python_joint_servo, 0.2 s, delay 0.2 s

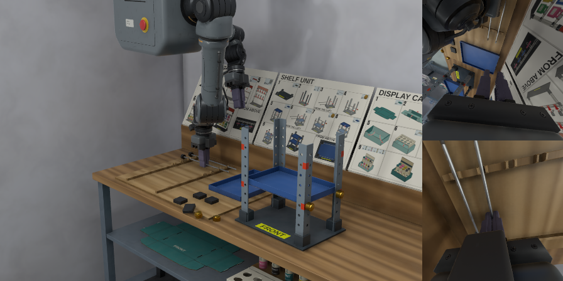R joints 3 -7 -59 71 6 -79 137, 259 119 22, 0 0 -100, -99 -11 0, 5. L joints 75 32 -97 108 -61 1 83, 368 30 262, -19 -38 -91, 96 14 -25, 16. Torso joints 681. Base. Camera -1001 -1612 754, 57 77 -28, 80 -60 -1
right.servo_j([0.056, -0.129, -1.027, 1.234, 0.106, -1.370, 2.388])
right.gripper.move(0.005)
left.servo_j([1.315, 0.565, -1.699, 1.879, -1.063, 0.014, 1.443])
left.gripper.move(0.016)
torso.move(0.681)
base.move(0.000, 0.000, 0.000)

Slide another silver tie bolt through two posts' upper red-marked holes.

right.servo_j([0.054, -0.121, -1.030, 1.275, 0.112, -1.403, 2.384])
right.gripper.move(0.000)
left.servo_j([1.302, 0.602, -1.680, 1.901, -1.042, 0.018, 1.470])
